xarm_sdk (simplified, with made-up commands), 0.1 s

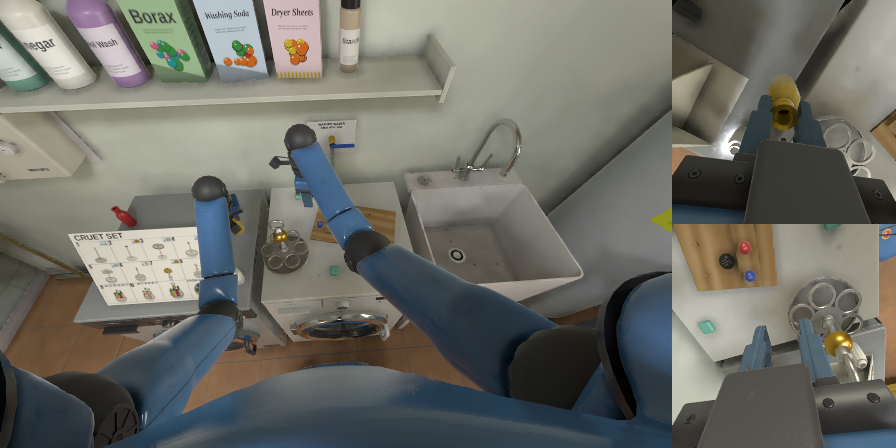R 625 36 287, 0 -1 -100, -99 15 0, 30. L 623 302 217, 31 12 -94, 35 -94 -1, 26. Base. Camera 102 -6 903, 56 -5 -83, -8 -100 0
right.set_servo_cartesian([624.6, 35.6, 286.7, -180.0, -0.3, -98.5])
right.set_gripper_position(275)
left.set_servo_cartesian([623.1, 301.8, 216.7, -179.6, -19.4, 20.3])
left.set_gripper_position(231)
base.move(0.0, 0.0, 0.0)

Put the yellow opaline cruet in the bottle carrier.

right.set_servo_cartesian([624.3, 36.0, 286.9, -179.9, -0.3, -98.5])
left.set_servo_cartesian([581.9, 263.1, 231.4, -180.4, -19.6, 15.5])
left.set_gripper_position(0)
